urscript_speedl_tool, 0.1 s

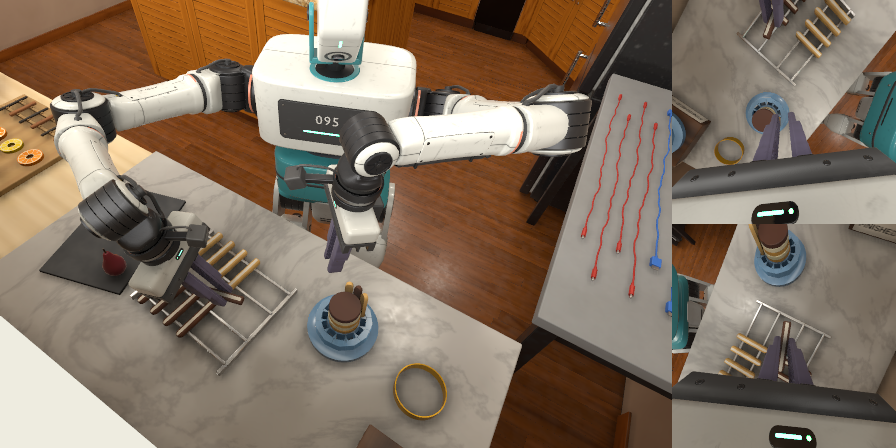R -175 631 347, 33 94 7, -29 18 -94, 14. L 23 565 382, -12 99 2, -22 -5 97, 17. Base. Camera 1618, 4 77 63, 100 -5 0

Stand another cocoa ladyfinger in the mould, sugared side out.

speedl(in_tool([0.024, -0.069, -0.015, 0.10, 0.32, 1.92]), a=5) # right
rq_move(235) # right
speedl(in_tool([0.059, 0.036, -0.038, -0.10, 0.24, -0.84]), a=5) # left
rq_move(222) # left
set_base([0.000, 0.000, 0.00])
